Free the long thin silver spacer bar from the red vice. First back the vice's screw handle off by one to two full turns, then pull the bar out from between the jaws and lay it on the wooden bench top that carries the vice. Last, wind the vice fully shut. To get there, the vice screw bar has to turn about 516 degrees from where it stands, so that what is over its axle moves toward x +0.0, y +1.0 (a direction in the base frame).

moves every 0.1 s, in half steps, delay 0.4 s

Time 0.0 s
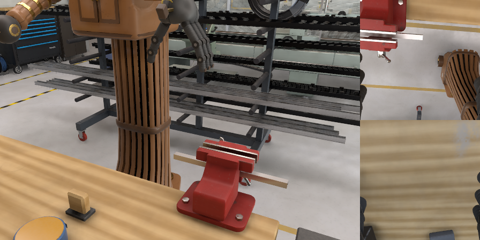C524 R310566458500600500590500456126t500425645i523574647m500574647r477574647e346535531 L500540433500600500410500544126t500576645i523426647m500426647r477426647e551453496

hold
L495510506501500503500
L489528515506502507500
L478554529509502513500
R502498501 L467580544512502521500
L461592557514502526500
L460592563514502526500
L459590565514500528500
L458588569514498528500
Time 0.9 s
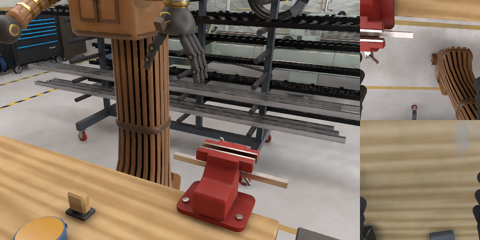C524 R310566458500600500590500456126t500425645i523574647m500574647r477574647e346535531 L496549438493600505411491545126t500576645i523426647m500426647r477426647e553457495

L460584570511494529500
L460578568509490528500e532606541
L463578567506488529500e521578536
L469580569505484528500e513542525
L472574566503480528500e505516513
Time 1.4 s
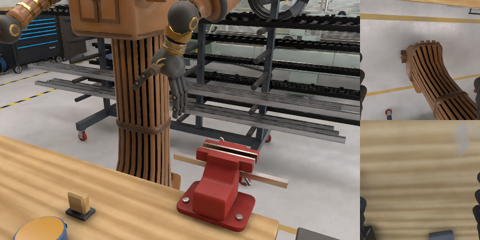C524 R310566458500600500590500456126t500425645i523574647m500574647r477574647e346535531 L485574456468593518417463542126t500576645i523426647m500426647r477426647e559477496

L484558550496480523500e501498503
L492546536493482515500e510516522
L497542531494482513500e524562564
L503548532492478514500
L517558530483470514500
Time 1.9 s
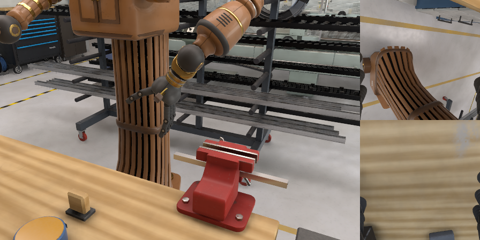C524 R310566458500600500590500456126t500425645i523574647m500574647r477574647e346536531 L476595474442580515425440528126t500576645i523426647m500426647r477426647e564495504

L533562524474464508500
L547556513468462503500
L561548501464462497500
L575538490461464489500
L584526483458468485500
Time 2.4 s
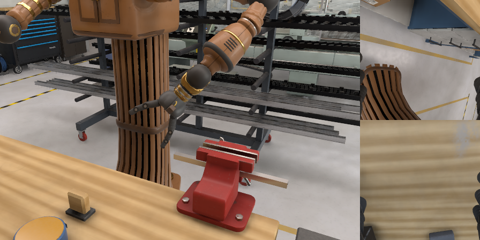C524 R310566458500600500590500456126t500425645i523574647m500574647r477574647e346535531 L477609481431572492428433519126t500576645i523426647m500426647r477426647e569508520

L590514477457470483500
L589504472454472481500
L588492470453474478500
L583480467453476478500
L578470463451476478500
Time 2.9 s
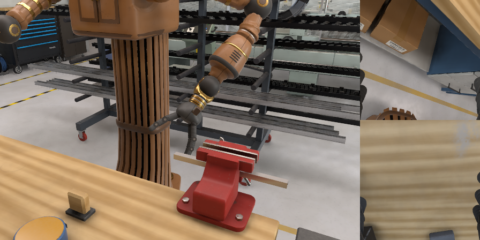C524 R310566458500600500590500456126t500425645i523574647m500574647r477574647e346535531 L496619479446565446418445516126t500576645i523426647m500426647r477426647e571516544

L575460461449478477500
L568450461449480477500
L562442460448482479500
L553436460447482480500
L545434463449484481500
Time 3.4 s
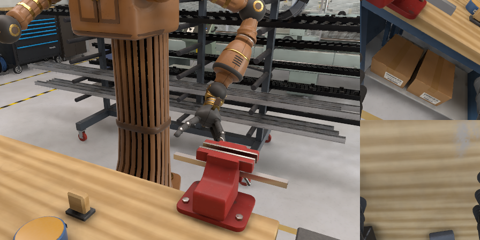C524 R310566458500600500590500456126t500425645i523574647m500574647r477574647e346535531 L520614469473540413406470515126t500576645i523426647m500426647r477426647e569520557

L534440469456486485500
L523452478465488491500
L516464483474492495500
L509474489483494494500
L504486495
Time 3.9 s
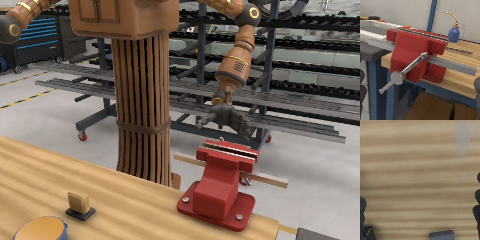C524 R310566458500600500590500456126t500425645i523574647m500574647r477574647e346535531 L535597459491500400401494509126t500576645i523426647m500426647r477426647e566526560

hold
hold
L505520489498498499500
L514546480498494495500
L527580479505488489500
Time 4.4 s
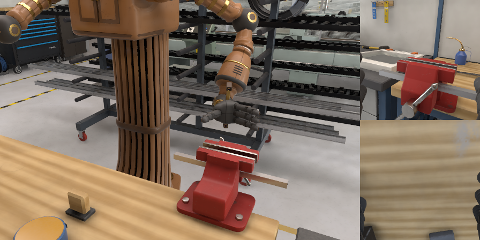C524 R310566458500600500590500456126t500425645i523574647m500574647r477574647e346535531 L538589456497483401400500503126t500576645i523426647m500426647r477426647e564530559

L534602483512484488500
L526586477514486489500
L510550467515488491500
L499502464511492494500
L495464467
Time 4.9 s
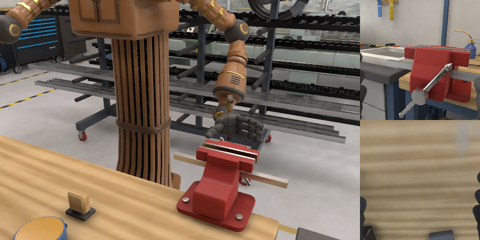C524 R310566458500600500590500456126t500425645i523574647m500574647r477574647e346535531 L543602452502485401400506497126t500576645i523426647m500426647r477426647e557541561

L504448477
L518448484
L539448482
L557452475
L580472464
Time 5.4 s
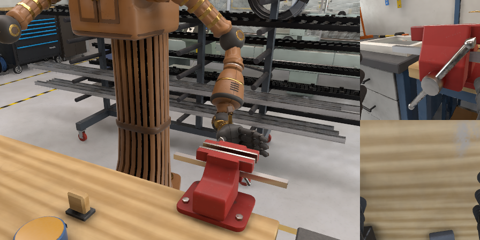C524 R310566458500600500590500456126t500425645i523574647m500574647r477574647e346535531 L544608444508492401401512491126t500576645i523426647m500426647r477426647e552547557

L595494455t500495502
L591528460t500492504
L579560466t500490505
L554580478t500489505
L526590492t500488506
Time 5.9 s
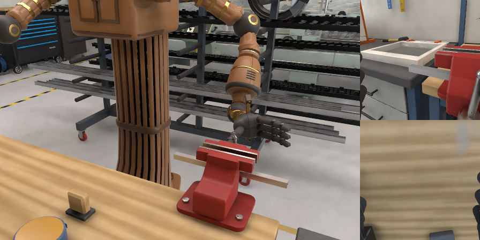C524 R310566458500600500590500456126t500425645i523574647m500574647r477574647e346535531 L559596437507493401401512492126t500582642i523426647m500426647r477426647e563533548

L501594503t500490504
L469594519
L437588533
L413560542t500502499
L402524546t500507498
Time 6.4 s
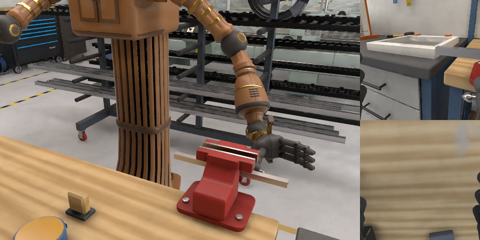C524 R310566458500600500590500456126t500425645i523574647m500574647r477574647e346535531 L572612431508492401401511492126t500574646i523426647m500426647r477426647e551549541

L410488543t500510496
L423458535t500513495
L437438528t500514494
L459412519t500515494
R497500501 L486392507t500513494
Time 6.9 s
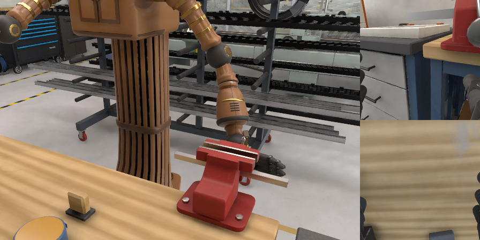C524 R310566458500600500590500456126t500425645i523574647m500574647r477574647e346535531 L555626440509493401401512490121t500564649i523426647m500426647r477426647e538560544

L523392488t500510495
L555410475t500506497
L583446463t500501500
L598484454t500497502
L594526457t500492505
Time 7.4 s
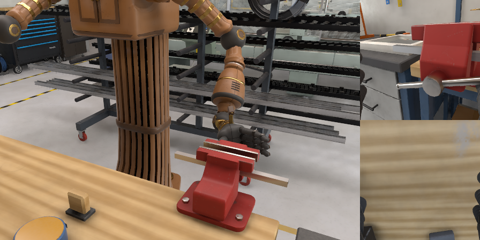C524 R310566458500600500590500456126t500425645i523574647m500574647r477574647e346535531 L546605444509493401401513491126t500579643i523426647m500426647r477426647e553547557

L584560466t500487507
L560582479t500486508
L534590489t500485507
L510578498t500486506
L497558503t500489504
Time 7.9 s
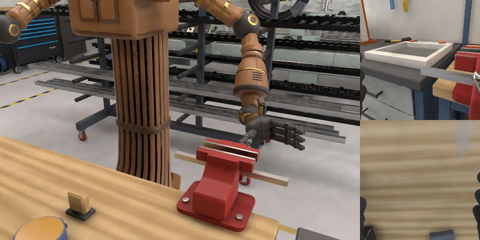C524 R310566459500600500590500456126t500425645i523574647m500574647r477574647e346535531 L567598434507492401401511492126t500587639i523426647m500426647r477426647e563534545

L494532504
hold
L499502502t500502499
Lt500505499
Lt500506498
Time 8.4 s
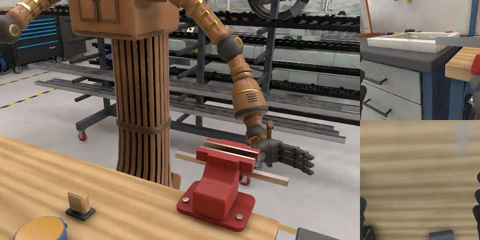C524 R310566458500600500590500456126t500425645i523574647m500574647r477574647e346535531 L573616432508492401401511491126t500570647i523426647m500426647r477426647e548552540

Lt500506498
Lt500506497
L497500501t500506497
Lt500506497
hold
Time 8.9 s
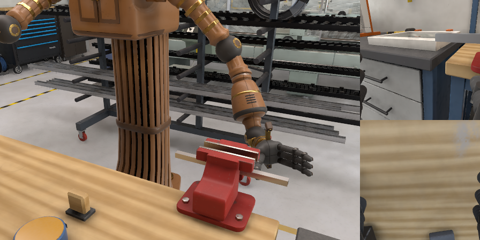C524 R310566458500600500590500456126t500425645i523574647m500574647r477574647e346535531 L573616432508493401401512491126t500572647i523426647m500426647r477426647e547553539

hold
hold
hold
L504490515497498507500t500494500i500507500m500507500r500507500
L507480527493494516500t500487500i500512500m500512500r500512500
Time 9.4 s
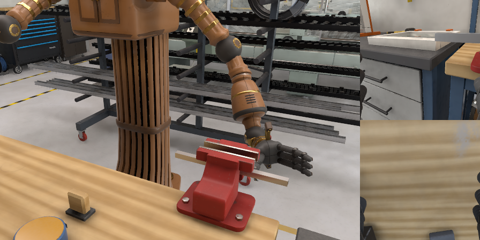C524 R310566458500600500590500456126t500425645i523574647m500574647r477574647e346535531 L572616432508493401401512491126t500576645i523426647m500426647r477426647e546553539

L505470528486488531500i500511500m500511500r500511500
L499462526478484545500t500489500i500511500m500511500r500511500
L496464524475482550500t500492500i500511500m500511500r500511500
L495468520477480551500t500494500i500511500m500511500r500511500
L494474517479480552500t500494500i500511500m500511500r500511500
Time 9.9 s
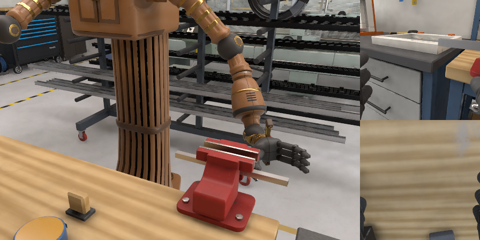C524 R310566458500600500590500456126t500425645i523574647m500574647r477574647e346535531 L573614436512490401401503487115t500568645i523435647m500435647r477435647e548552542

L494480519480480553500t500493500i500511500m500511500r500511500
L494486519481478551500t500492500i500511500m500511500r500511500
L494490519481478551500t500491500i500511500m500511500r500511500
L489494519483478552500t500490500i500512500m500512500r500512500
L487496518485478552500t500490500i500512500m500512500r500512500
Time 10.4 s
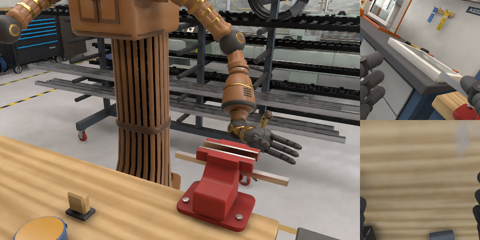C524 R310566458500600500590500456126t500425645i523574647m500574647r477574647e346535531 L573606441534482408412458476092t500559645i523449647m500449647r477449647e551549549

L483500519485478552500t500490500i500511500m500511500r500511500
L479504517485478552500t500490500i500506500m500506500r500506500
L473506516487478553500t500489500i500504500m500504500r500504500
L469506515489478552500t500488500
L464506512489478552500t500498499i500503499m500503499r500503499
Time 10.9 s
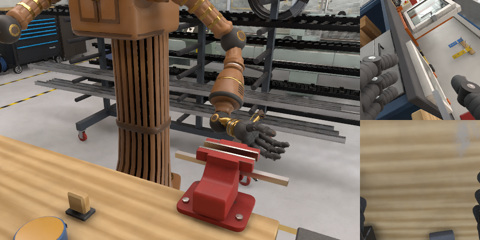C524 R310566458500600500590500456126t500425645i523574647m500574647r477574647e346535531 L571603447561494421454416471060t500546645i523468647m500468647r477468647e552548552

L456506509491476553500t500488497i500507498m500507498r500507498
L449504505493476554500t500497500i500501500m500501500r500501500
L443502505493478554500t500488498i500504499m500504499r500504499
L437496504493478554500t500499501i500496501m500496501r500496501
L431492502496476553500
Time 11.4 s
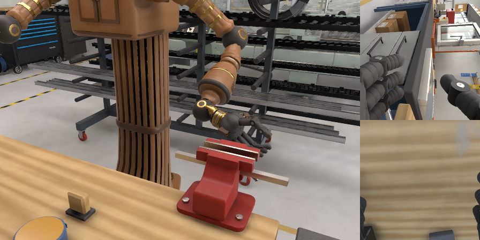C524 R310566458500600500590500456126t500425645i523574647m500574647r477574647e346535531 L562606452573520435507403478042t500534645i523474647m500474647r477474647e554546552

L428488500498476552500
L424484498498476552500
L423478496499476550500
L425474497502474549500
L429472496503470546500
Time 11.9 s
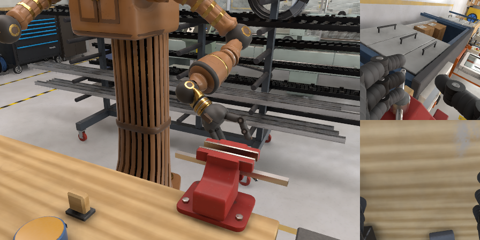C524 R310566458500600500590500456126t500425645i523574647m500574647r477574647e346535531 L545606453568553449557418490036t500527645i523474647m500474647r477474647e556543546

L435470493504466544500
L442470487504464544500
L453472483503460541500
L464478477503456537500
L471482472504452535500
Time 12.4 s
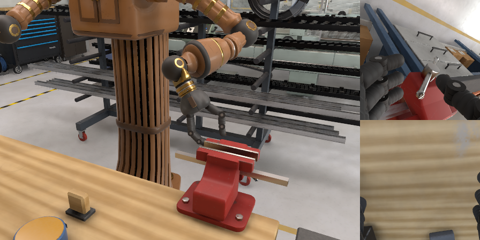C524 R310566458500600500590500456126t500425645i523574647m500574647r477574647e346535531 L524601453548580464587452509038t500528645i523473647m500473647r477473647e559538533

L475484469502450534500
L479486464502450534500
L483488459500450533500
L486490458501450531500
L489494456502450529500
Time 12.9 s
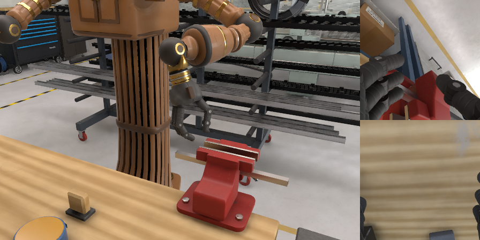C524 R310566458500600500590500456126t500425645i523574647m500574647r477574647e346535531 L513595448528594482588483544038t500528645i523473647m500473647r477473647e558532519

L490500454500450529500
L493512462500460524500
L496522474501474516500
L499516488501486507500
L501504498499496502500
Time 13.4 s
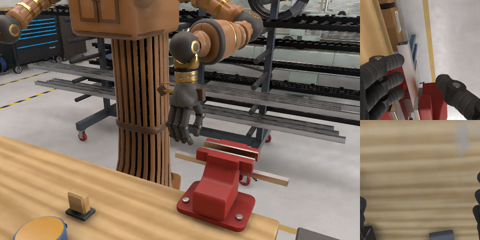C524 R310566458500600500590500456126t500425645i523574647m500574647r477574647e346535531 L508593437505600492559504581038t500528645i523473647m500473647r477473647e556530511

hold
hold
L500500500
hold
L500508500t500495500i500505500m500505500r500505500
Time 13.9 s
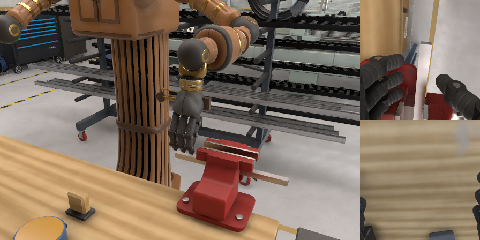C524 R310566458500600500590500456126t500425645i523574647m500574647r477574647e346535531 L507596432496600493543508590038t500528645i523473647m500473647r477473647e553534510

L500524500
L502534501t500495500i500505500m500505500r500505500
L502536501t500495500i500505500m500505500r500505500
L500530500t500495500i500505500m500505500r500505500
L500520500t500495500i500505500m500505500r500505500
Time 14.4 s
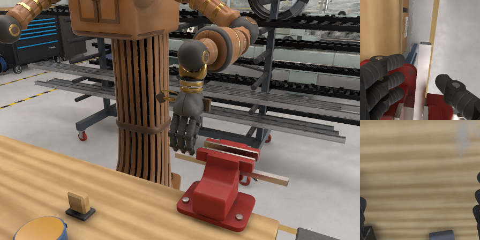C524 R310566458500600500590500456126t500425645i523574647m500574647r477574647e346535531 L507597432496600493544508590034t500527645i523475647m500475647r477475647e553534510

L500510500t500495500i500505500m500505500r500505500
Lt500495500i500505500m500505500r500505500
Lt500495500i500505500m500505500r500505500
Lt500495500i500505500m500505500r500505500
Lt500500499i500501500m500501500r500506500
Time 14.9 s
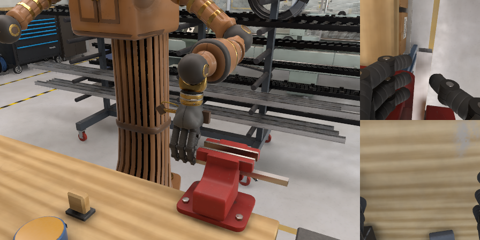C524 R310566458500600500590500456126t500425645i523574647m500574647r477574647e346535531 L507605432496600493544508590020t500520645i523482647m500482647r477482647e549541512

Lt500489495i500506497m500506497r500506497
Lt500477489i500512495m500512495r500511495
L489498506t500469483i500516493m500516493r500514493
L468494516
L443494529i500516493r500515493
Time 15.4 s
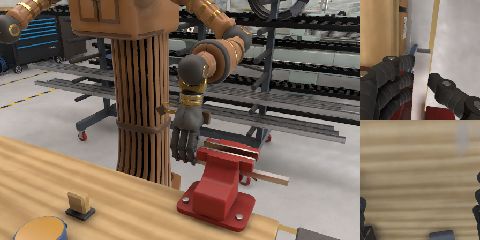C524 R310566458500600500590500456126t500425645i523574647m500574647r477574647e346535531 L507605432496600493544508590013t500517645i523486647m500486647r477487648e549541512

L418496540
L402496546m500516493r500516493
L398496546
L400498547
L400500547
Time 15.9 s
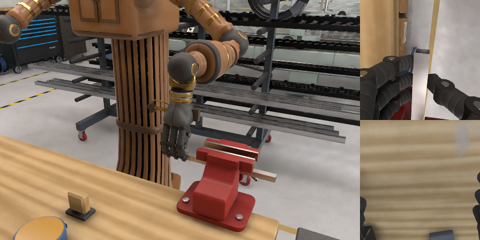C524 R310566458500600500590500456126t500425645i523574647m500574647r477574647e346535531 L499605436496600493544508590010t500515644i523487646m500487646r477488646e546545514

L397500539
L394500525
L393500500
L395502474
L402506455
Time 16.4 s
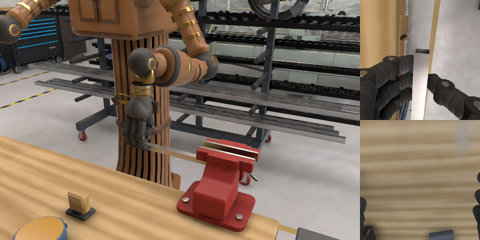C524 R310566458500600500590500456126t500425645i523574647m500574647r477574647e346535531 L471604449496600492544509590010t500515644i523487646m500487646r477488646e523565521

L407512444
L422530445
L444558448
L469566462
L489550482
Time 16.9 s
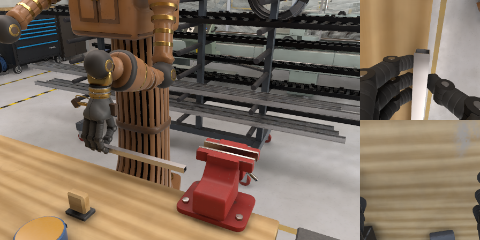C524 R310566458500600500590500456126t500425645i523574647m500574647r477574647e346535531 L443606444496600493544508590010t500515644i523487646m500487646r477488646e485574522

L500530496
L504520502
hold
L502506501
hold
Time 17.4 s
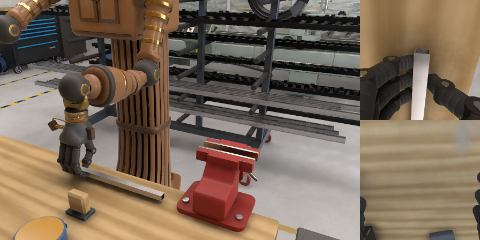C524 R310566458500600500590500456126t500425645i523574647m500574647r477574647e346535531 L432619434496600493544508590010t500515644i523487646m500487646r477488646e471570515

hold
L504508500t500485494i500509497m500508497r500508497
Lt500499500i500501500m500501500r500501500
Lt500502500i500499500m500499500r500499500
Lt500503500i500498500m500498500r500498500
L506506501t500504500i500497499m500497499r500497499
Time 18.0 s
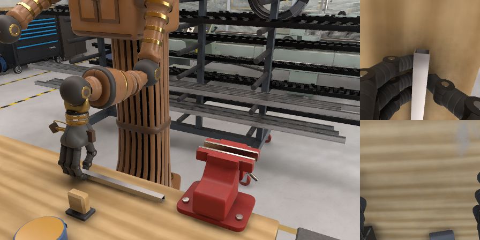C524 R310566458500600500590500456126t500425645i523574647m500574647r477574647e346535531 L432620434496600493544508590009t500514644i523487646m500487646r477487647e472570515

L507502499t500510501i500492499m500492499r500491499
L511490494494498504500t500522501i500483499m500483499r500482499
L517478488488494512500t500534500i500477500m500477500r500477500
L527476479478488523500t500532500i500474500m500474500r500474500
L538482474470484532500t500529500i500473500m500473500r500474500
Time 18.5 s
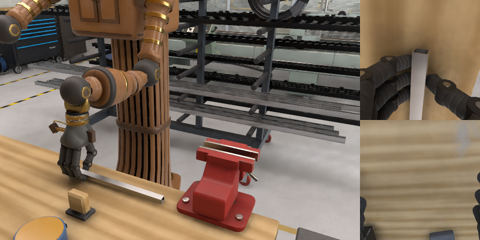C524 R310566458500600500590500456126t500425645i523574647m500574647r477574647e346535531 L432620434496600493544508590014t500515643i523483647m500484647r477484647e472570515

L542484475467482538500t500526500i500474500m500474500r500476500
L540482481468482541500t500524501i500472500m500472500r500472500
L536478488470484541500t500516501i500481500
L535478496473484540500t500511500
L534474502477486542500t500510498
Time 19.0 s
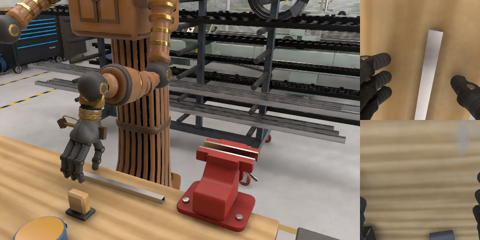C524 R310566458500600500590500456126t500425645i523574647m500574647r477574647e346535531 L437616429482596477534528590078t500550645i523454647m500454647r477454647e485573519

L534466507478486543500t500509497
L537460515480486544500t500503499
L540458518484486545500t500499500
L544458520487486543500
L548458520488486541500t500498500
